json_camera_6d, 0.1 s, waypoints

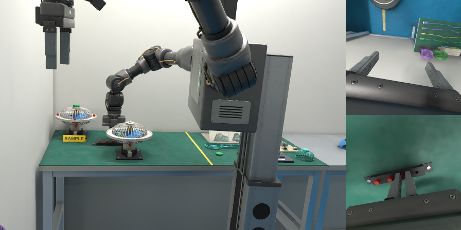R -301 123 1802, -7 97 22, 98 3 19, 11. L -254 -120 791, -7 97 22, 6 22 -97, 110. Base. Camera 1368, 7 -97 -22
{"right": {"position": [-0.301, 0.123, 1.802], "rotation": [-0.177, -0.228, 0.958, 0.982, 0.032, 0.189], "gripper": 0.011}, "left": {"position": [-0.254, -0.120, 0.791], "rotation": [0.995, 0.056, 0.078, 0.064, 0.225, -0.972], "gripper": 0.110}, "base": [0.000, 0.000, 0.000]}

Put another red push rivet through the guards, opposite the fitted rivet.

{"right": {"position": [-0.297, 0.072, 1.786], "rotation": [-0.174, -0.225, 0.959, 0.982, 0.031, 0.186], "gripper": 0.000}, "left": {"position": [-0.253, -0.120, 0.791], "rotation": [0.995, 0.056, 0.078, 0.064, 0.225, -0.972], "gripper": 0.110}, "base": [0.000, 0.000, 0.001]}
